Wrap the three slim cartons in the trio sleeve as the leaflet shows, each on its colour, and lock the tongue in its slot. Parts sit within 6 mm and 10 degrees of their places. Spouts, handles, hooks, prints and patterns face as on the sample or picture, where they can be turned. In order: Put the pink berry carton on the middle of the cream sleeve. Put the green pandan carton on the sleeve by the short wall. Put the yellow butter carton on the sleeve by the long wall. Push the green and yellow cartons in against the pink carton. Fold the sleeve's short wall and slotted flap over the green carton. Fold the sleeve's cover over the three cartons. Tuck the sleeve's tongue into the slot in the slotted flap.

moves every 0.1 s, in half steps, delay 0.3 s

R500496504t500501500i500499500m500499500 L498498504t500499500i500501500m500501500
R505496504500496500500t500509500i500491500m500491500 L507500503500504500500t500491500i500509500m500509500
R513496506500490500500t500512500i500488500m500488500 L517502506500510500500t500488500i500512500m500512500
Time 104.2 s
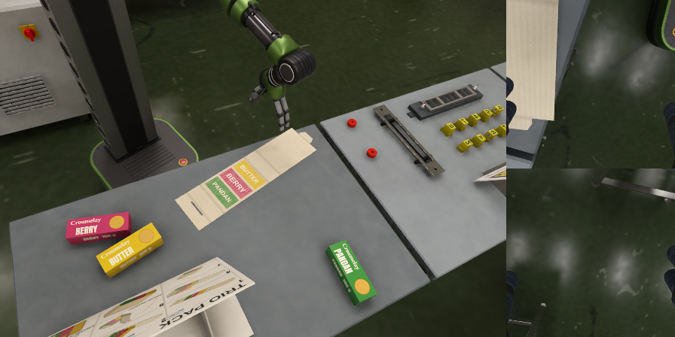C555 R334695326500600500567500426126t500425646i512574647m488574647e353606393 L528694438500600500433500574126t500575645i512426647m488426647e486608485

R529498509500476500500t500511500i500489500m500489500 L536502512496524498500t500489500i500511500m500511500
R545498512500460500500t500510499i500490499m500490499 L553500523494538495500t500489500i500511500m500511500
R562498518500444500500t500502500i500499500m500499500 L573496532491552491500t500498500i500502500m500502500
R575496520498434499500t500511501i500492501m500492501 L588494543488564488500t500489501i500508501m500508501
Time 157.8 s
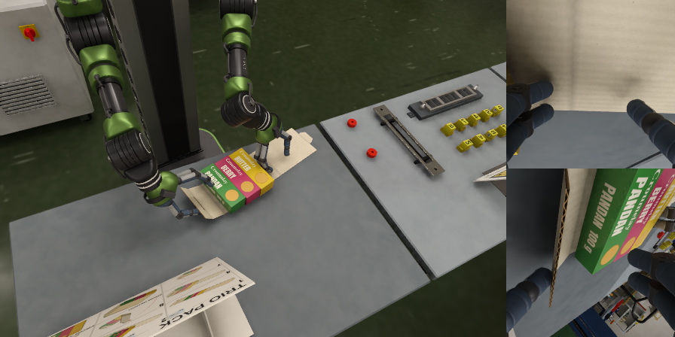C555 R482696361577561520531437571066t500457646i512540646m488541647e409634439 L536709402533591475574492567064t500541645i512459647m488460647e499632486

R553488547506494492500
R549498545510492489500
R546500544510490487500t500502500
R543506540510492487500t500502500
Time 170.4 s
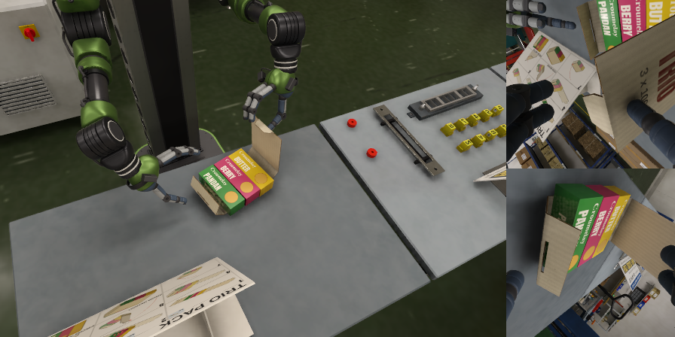C555 R472688369580551530519430568120t500431646i512568647m488568646e405635446 L516663396456556430568572515064t500541645i512460646m488460646e496635512

R499514506 L454588465497502501500
R500512504 L500594500502498496500t500501500
R500510504 L536590528507494490500
L555578539522486477500
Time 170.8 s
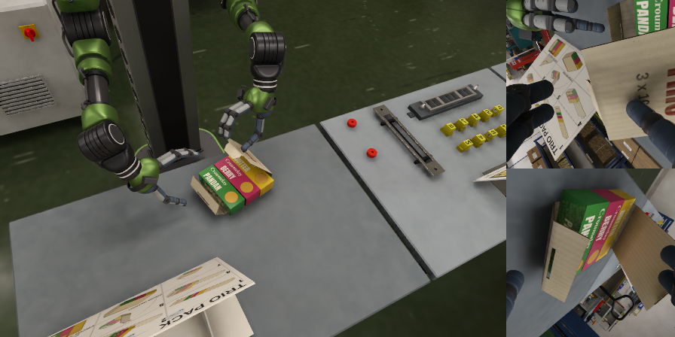C555 R472691370580551530519430568120t500431646i512568647m488568646e405635446 L501671384451550429564576510064t500540645i512460646m488460646e498635506

L553564534533478462500t500501501
L537544520543472451500
L521530508543470450500t500502501
L510516498536474455500t500501500
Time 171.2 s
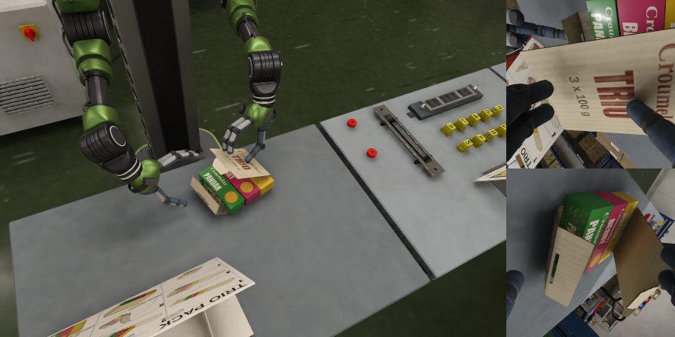C555 R472692370580551530519430568120t500431646i512568647m488568646e405635446 L507684388459559430569570518064t500541645i512460646m488460646e498635507

L503510495528478464500t500500499
L499504497517488477500
L499502502510494489500
hold
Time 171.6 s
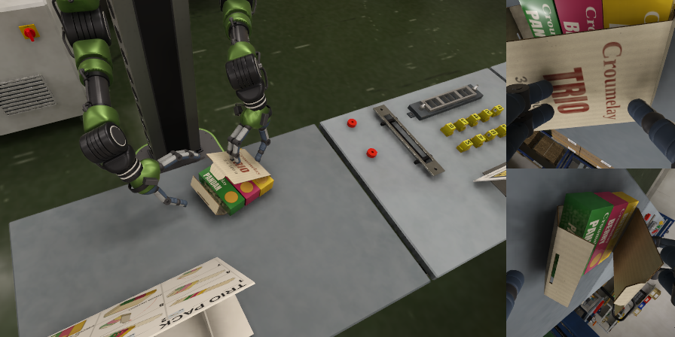C555 R472692370580551530519430568120t500431646i512568647m488568646e405635446 L512690389491582444580540545066t500542646i512459646m488460646e498634499

L501500503
hold
hold
Li500501501
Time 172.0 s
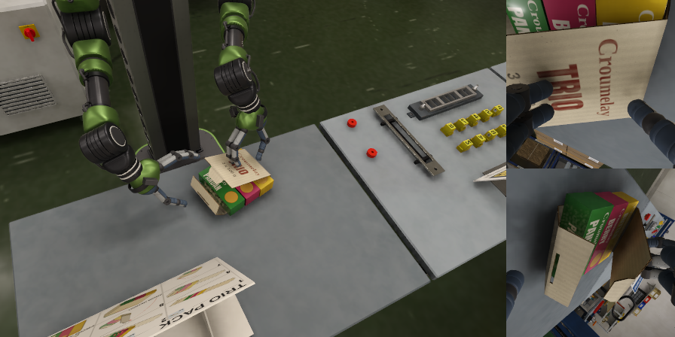C555 R472692370580551530519430568120t500431646i512568647m488568646e405635446 L512691389496585447581534549065t500542645i512459646m488460646e498634496

hold
R507502503 L506504505
R515504505 L515510511501500498500
R527506508 L524522520500500500500
R532506511 L526528525495504506500
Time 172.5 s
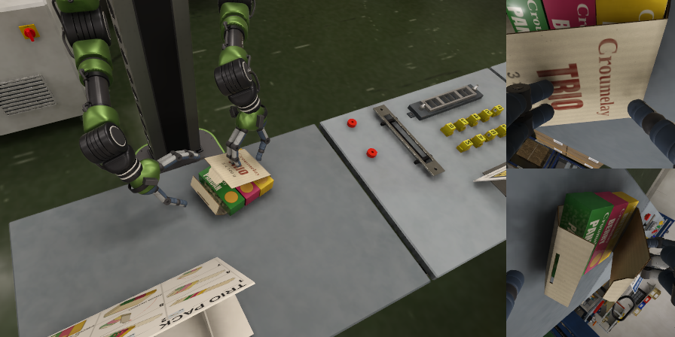C555 R472692370580551530519430568120t500431646i512568647m488568646e405635446 L512691389496585447581534549065t500542645i512460647m488460646e498634496

R536506512 L525534527485510517500
R533504513502500501500 L521532525476516528500
R531502514 L512532521470520535500
R524502515 L503526512469520534500i500500499
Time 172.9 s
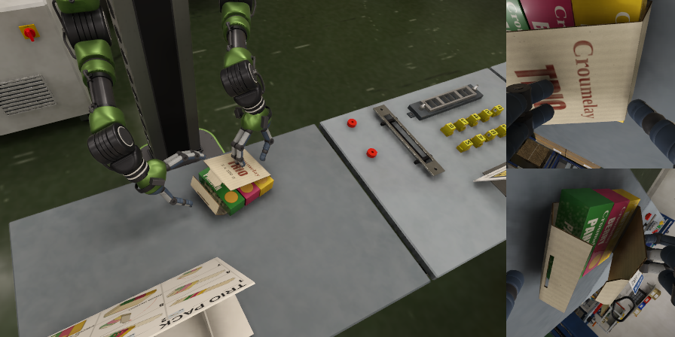C555 R476694371580551530519430568120t500431646i512568647m488568646e405635446 L516694391494584446580536547065t500542645i512460647m488460646e498634498

R518500517 L496518503476514524500
R515496516 L493508497485508513500
R515492516
R514490513
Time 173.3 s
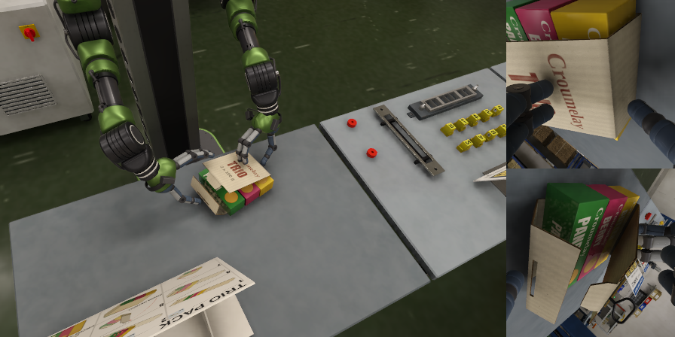C555 R482694373580552531520429568120t500431646i512568647m488568646e406635445 L517699394472571435576558531065t500542645i512459647m488460646e498635507

R510488511 L497498501
R507490508 L499498502500500500500
R504492506
hold
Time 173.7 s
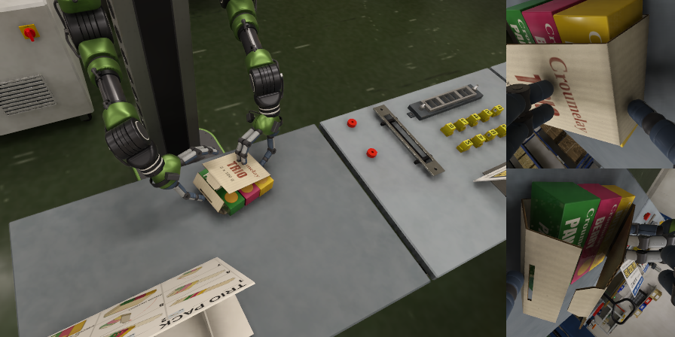C555 R484693375580552531520429568120t500431646i512568647m488568646e406635446 L516700393468567433574562527065t500542645i512460646m488460646e498635508

hold
Rt500501500
hold
Li500500501
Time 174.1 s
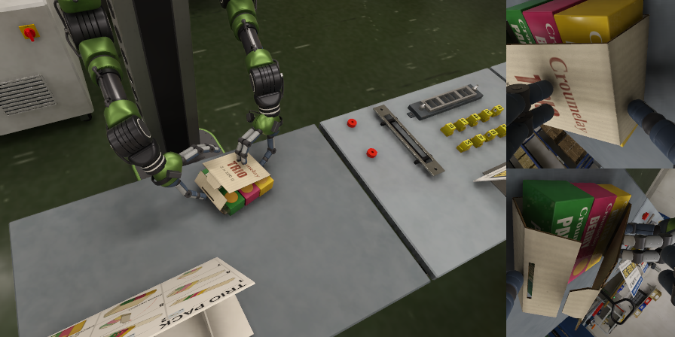C555 R485692376580552531520429568121t500430646i512568647m488568646e406635447 L516700393468567433574562527065t500542645i512459646m488460646e498635508

L499500502
L497502501
R501496503497500501500 L497506501501500498500
R501494503 L497508501504498497500
R502490505496502503500 L497510501
R504488506496504505500t500501500 L499512502
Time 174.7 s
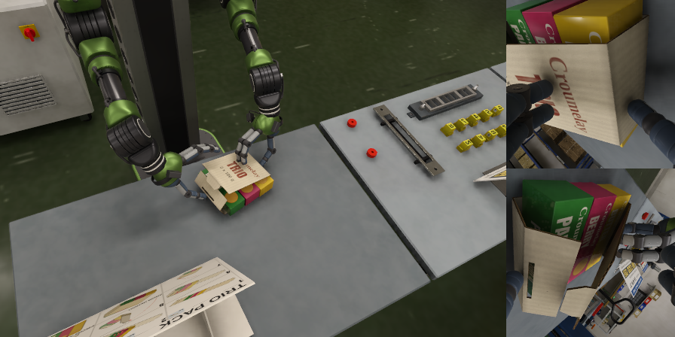C555 R485692376580552531520429568120t500431645i512568647m488568646e406635447 L516700393468567433574562527065t500542645i512459647m488460646e498635508

R507486508493506506500 L499512502
R511486510492506507500t500501500
R516490514491506509500 L499504502
R519494516490508511500 Li500503499
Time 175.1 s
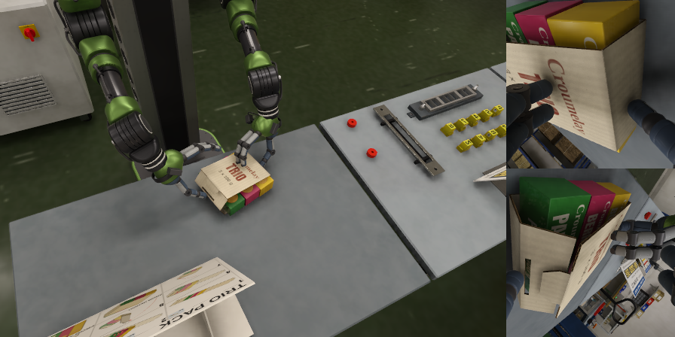C555 R485691376579554528522431569120t500431645i512568647m488568646e405635448 L516702393469568434574561528066t500542645i512459647m488460646e498635507

R521498516490508513500t500499500
R523502517489510515500t500500501
R523504517487510514500t500501501 L499500502i500504500
R521506516487510514500 L499498502i500505500
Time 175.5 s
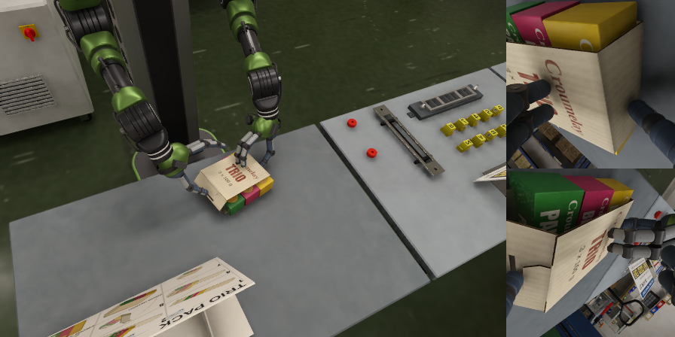C555 R488689378577561521530437572121t500430645i512568647m488568646e404635451 L516703393469568434574561528066t500542645i512457646m488460646e498635507

R518504513490508511500t500503501 L499500502501500498500
R512502508495506506500 L497504501502500496500
R505500504499502502500t500503501 L497506501503498495500i500505500
R499500502502498496500t500503501 Li500506500
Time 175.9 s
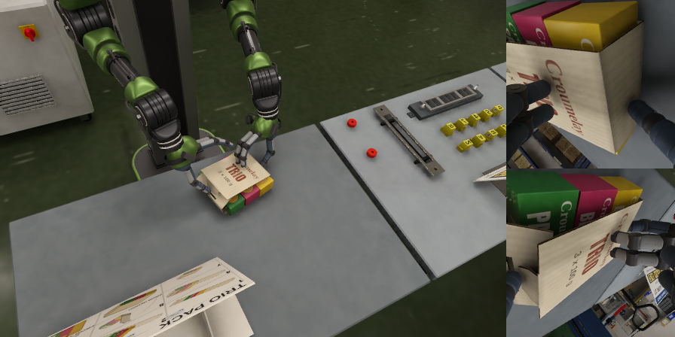C555 R492690380572568512539446574122t500429645i512568647m488568646e403635453 L516702393469568434574561528066t500542645i512458646m488460646e498635507

R490498498510490489500 L499504502501500498500
R479496492522482477500t500503501 Li500508500
R475494488527478471500t500503501 Li500509501
R476498489524480472500 L499506502
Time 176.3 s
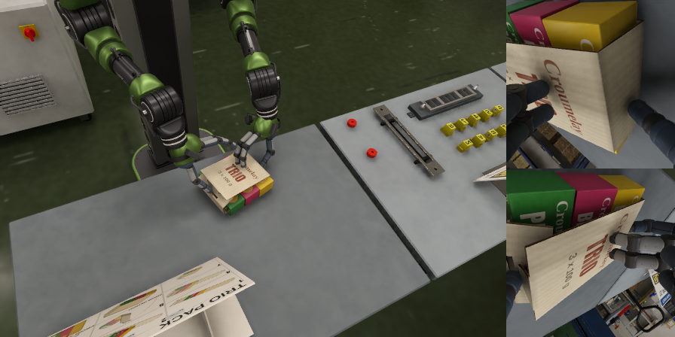C555 R492690381572569511540446574121t500430645i512568647m488568646e403635453 L516702393471569434575560529067t500542645i512456646m488460646e498635506

R485500495516486479500 L499506502502500496500i500510500
Rt500498499 L499508502504498497500i500510500
R500500504t500496499 L497508501504498495500i500511500
R504500506t500495498
